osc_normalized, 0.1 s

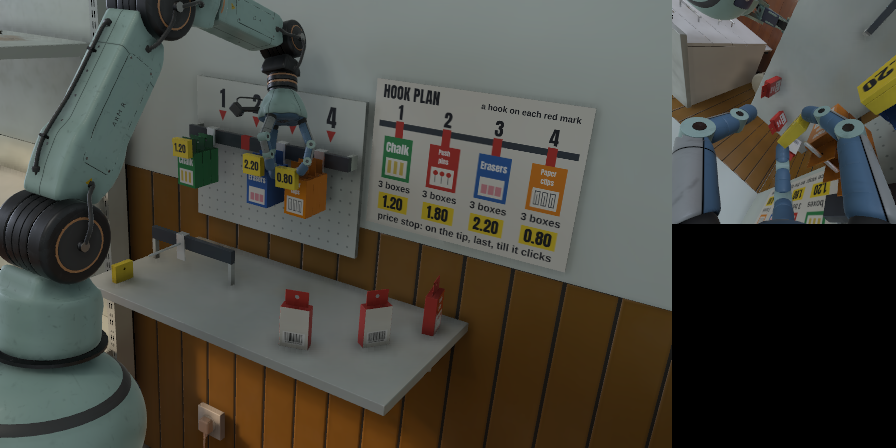R 436 -67 292, -33 -29 -90, 94 0 -35, 57, tips 0 -43 146, 29 15 150, -30 15 150. Base. Camera -575 -799 626, 81 48 -34, 53 -85 6

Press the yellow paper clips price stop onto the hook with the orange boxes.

[0.010, 0.001, 0.008, 0.021, 0.011, 0.001, 0.40, 0.000, 0.000, 0.000, 0.000, 0.000, 0.000, 0.000, 0.000, 0.000, 0.000, 0.000, 0.000]
